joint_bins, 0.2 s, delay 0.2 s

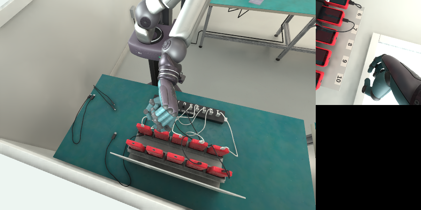R joints -96 49 -81 122 -2 -19 -18, 554 170 345, 73 -53 -42, 63 77 11, 7, tips 17 31 106, 19 63 108, 6 44 73, -10 41 62, -21 40 57. Torso joints 743. Base. Camera 678 256 754, -42 -18 -89, -28 96 -6

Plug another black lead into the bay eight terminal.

159 103 153 127 118 136 133 27 128 128 128 128 128 128 128 128 128 128 128 129 128 128 128 128 128 128 128
